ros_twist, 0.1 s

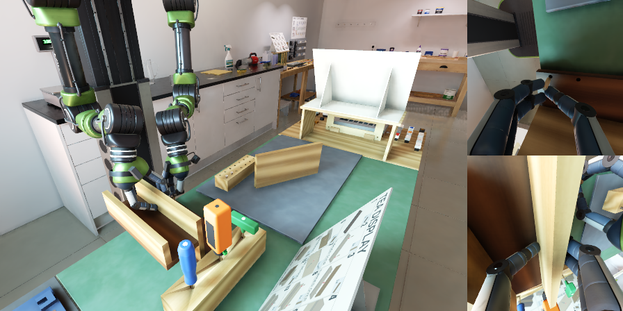R 434 -245 114, 28 34 -90, 0 93 36, 12, tips 0 -15 145, 12 14 147, -12 14 147. L 365 -147 60, -30 -11 -95, 94 -19 -27, 0, tips 0 8 146, 12 -9 147, -12 -4 145. Base. Camera 932 -538 534, -55 70 -46, 79 61 -1

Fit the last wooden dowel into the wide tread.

right_twist: {linear: {x: 0.000, y: 0.000, z: 0.000}, angular: {x: 0.00, y: 0.00, z: 0.00}}
right_gripper: {position: 0.000}
right_thumb: {thumb_x: 0.000, thumb_y: 0.000, thumb_z: 0.000}
right_index: {index_x: 0.000, index_y: 0.000, index_z: 0.000}
right_middle: {middle_x: 0.000, middle_y: 0.000, middle_z: 0.000}
left_twist: {linear: {x: -0.001, y: -0.004, z: -0.015}, angular: {x: -0.18, y: 0.08, z: 0.00}}
left_gripper: {position: 0.000}
left_thumb: {thumb_x: 0.000, thumb_y: 0.000, thumb_z: 0.000}
left_index: {index_x: 0.000, index_y: 0.000, index_z: 0.000}
left_middle: {middle_x: 0.000, middle_y: 0.000, middle_z: 0.000}
cmd_vel: {linear: {x: 0.000, y: 0.000}, angular: {z: 0.00}}
